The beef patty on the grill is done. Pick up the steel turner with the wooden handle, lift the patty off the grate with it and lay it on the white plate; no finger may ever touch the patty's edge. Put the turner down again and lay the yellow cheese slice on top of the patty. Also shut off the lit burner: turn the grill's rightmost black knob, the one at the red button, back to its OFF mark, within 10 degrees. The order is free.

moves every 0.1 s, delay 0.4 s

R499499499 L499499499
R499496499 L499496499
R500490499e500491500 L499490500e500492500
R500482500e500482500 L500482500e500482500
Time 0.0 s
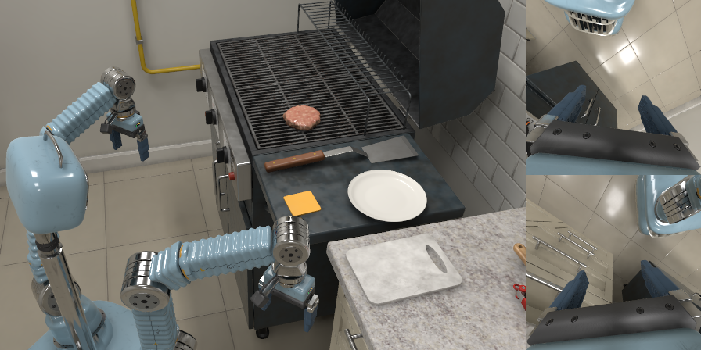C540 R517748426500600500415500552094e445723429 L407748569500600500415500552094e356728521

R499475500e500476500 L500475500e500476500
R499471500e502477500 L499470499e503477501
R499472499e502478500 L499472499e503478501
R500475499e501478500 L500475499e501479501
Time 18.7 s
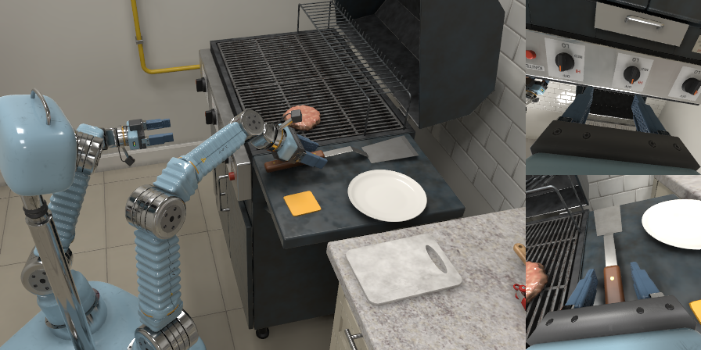C540 R541724534582554520524500403060e447701457 L432751603597500525475500597070e390710520

R500502499e503500500
R500502499
R499502499
R499498499
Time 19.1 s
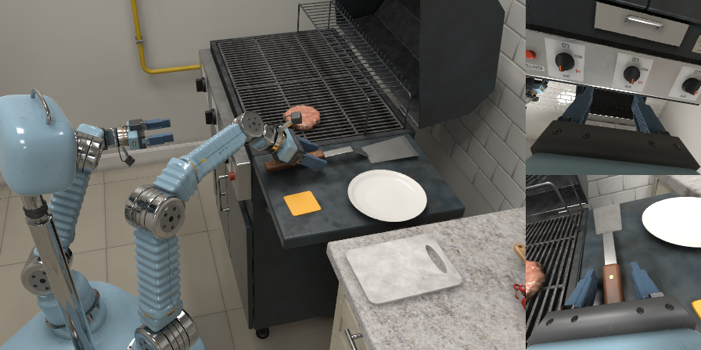C540 R541725534582554520524500403060e447701457 L432751603597500525475500597070e390710520

hold
hold
hold
hold
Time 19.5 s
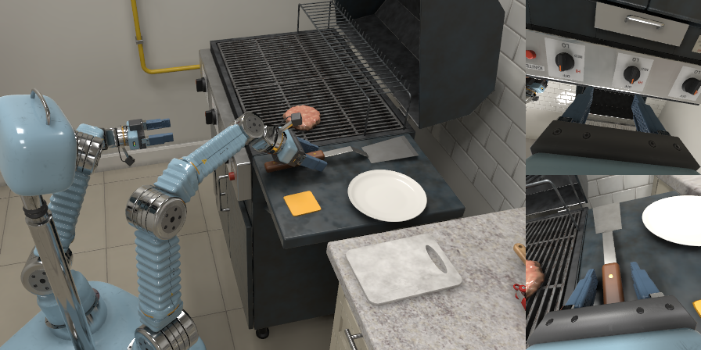C540 R541726534582554520524500403060e448701457 L432751603597500525475500597070e390710520

R500499499
R500499499500500500460
R500499499500500500460
R499498499500500500460
R499498499500500500460
R500498499500500500490
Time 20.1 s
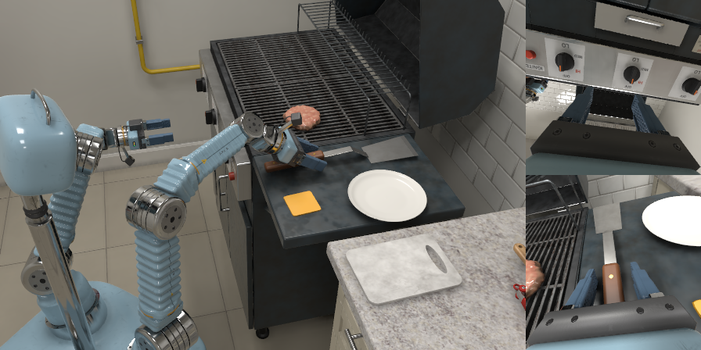C540 R541726534582554520524500403060e447701457 L432751603597500525475500597070e390710520

R500498500500500500490
R499498500500500500490
R499498499
hold
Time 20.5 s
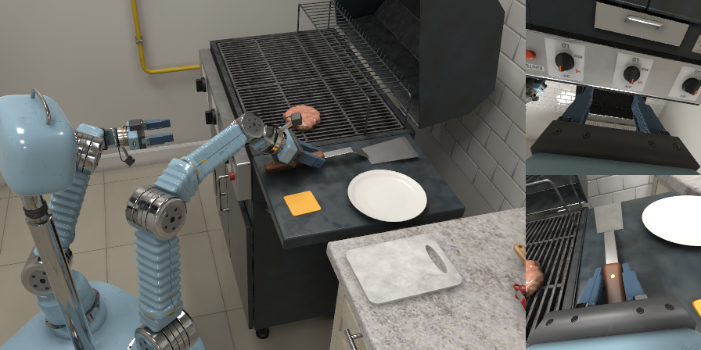C540 R541726534582554520524500403033e447701457 L432751603597500525475500597070e390710520

hold
hold
hold
hold
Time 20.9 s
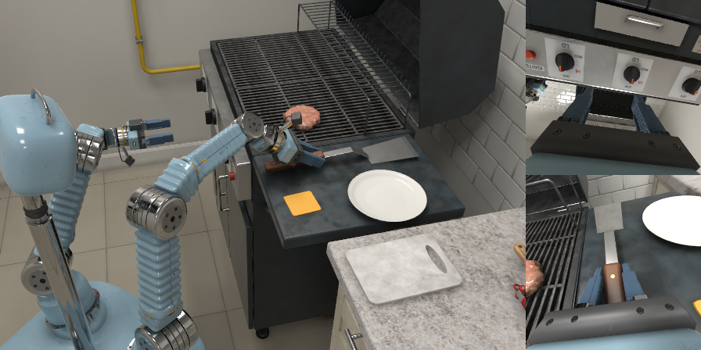C540 R541726534582554520524500403033e448701457 L432751603597500525475500597070e390710520

R492488496
R482478491501498499500
R467475484501496500500
R457479478500494501500
R451484475499494502500
R449489475499494502500e481500458
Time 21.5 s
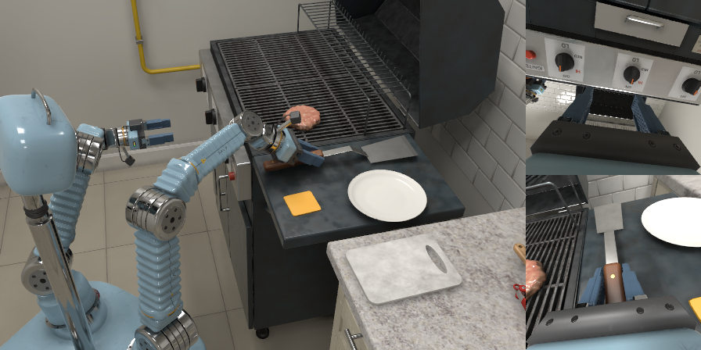C540 R539723534582554520524500403033e447701456 L432751603597500525475500597070e390710520

R447491479499494502500e476503466
R444491485499494502500e475504473
R443492495498496502500e479504486
R443493505498498502500e481503498
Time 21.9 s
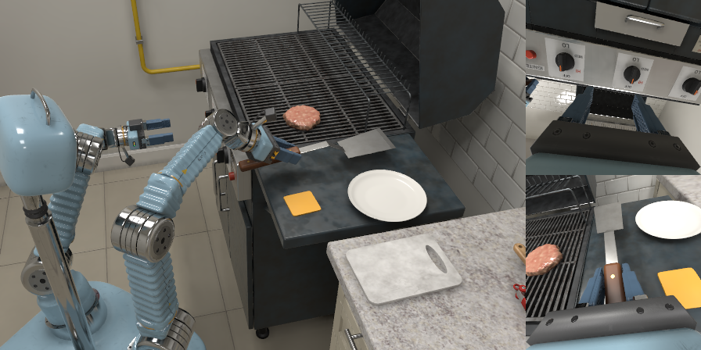C540 R522716525579555528533501406033e444699439 L432751603597500524476500597070e390710521

R444494515499499503500e482502510
R446495520499499503500e481502518
R446496524
R447496524499500502500
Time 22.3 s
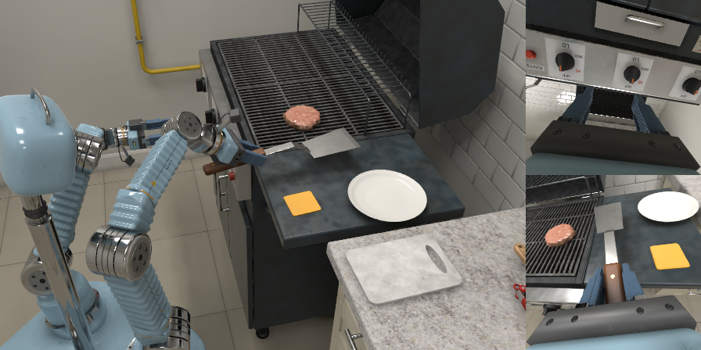C540 R499713521575557532540500408033e434701428 L432751603597500524476500597070e390710521

R447496524499500503500
R448496524499500503500
R451498525499499502500
R458501525499499502500
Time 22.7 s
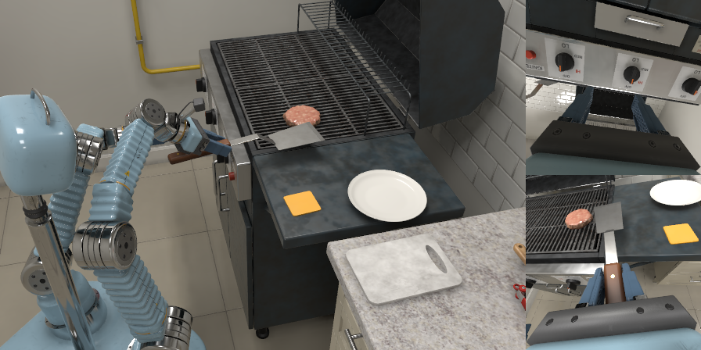C540 R477712529573560532540500408033e426702434 L432751603597500525475500597070e390710520

R475509523499500503500e493507527
R492515522499500504500
R503517519
R506515515500500503500
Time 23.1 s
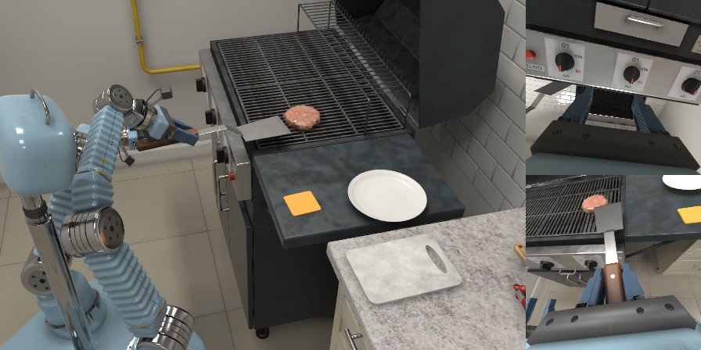C540 R456711539571563531540499409033e416705446 L432751603597500525475500597070e390710520

R504509508
hold
R500499499
hold
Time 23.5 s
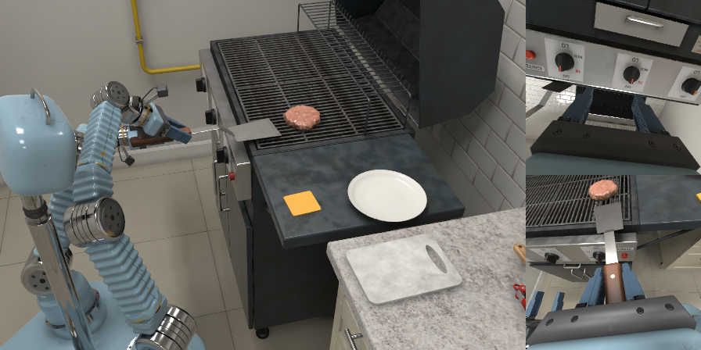C540 R453717548569566530540500409033e414707456 L432751603597500525475500597070e390710520

hold
hold
R554498523
R609499547499500501500e536509562
R614500546e537516567
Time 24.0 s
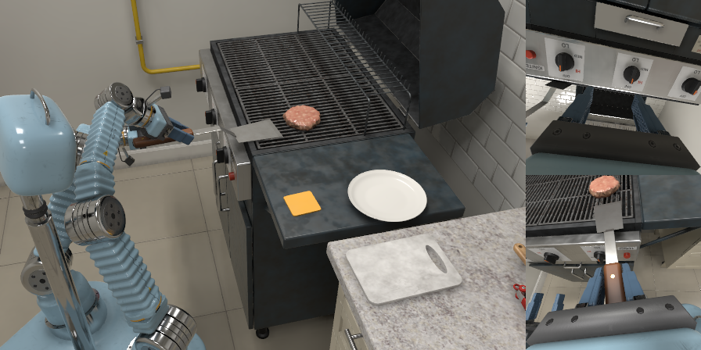C540 R454719550568567530540500408033e414707457 L432751603597500525475500597070e390710520

R566497526e523514540
R525495508502499498500e510506514
R507496502e502501503
Re500501501
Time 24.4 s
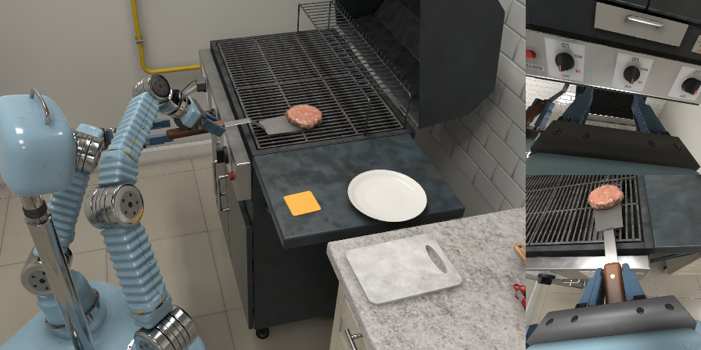C540 R481720562567569528540499408033e422709469 L432751603597500525475500597070e390710520

hold
R501498498501500499500
hold
R500497499
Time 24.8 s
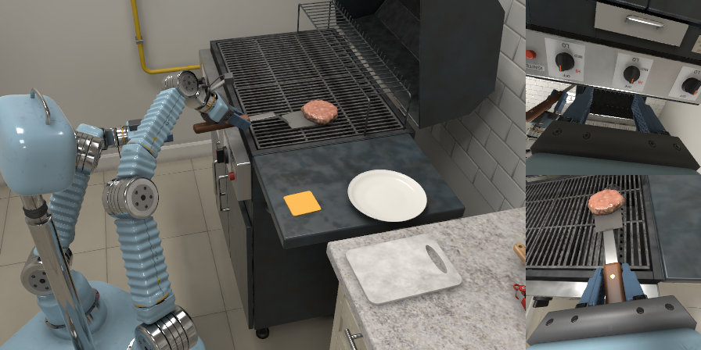C540 R491719567567568530541500409033e428712480 L432751603597500525475500597070e390710520

hold
R500498499500500499500
R500498498501500498500
R499497497502500495500
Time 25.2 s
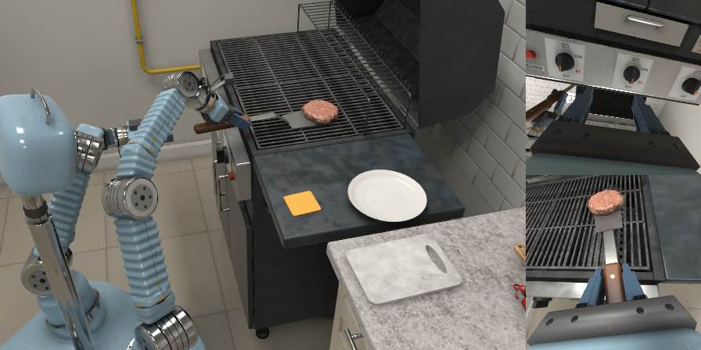C540 R491719567567567530541500409033e428712479 L432751603597500525475500597070e390710520

R498495492503500492500
R499487478504500490500
R502481464504501491500
R507484453503502495500
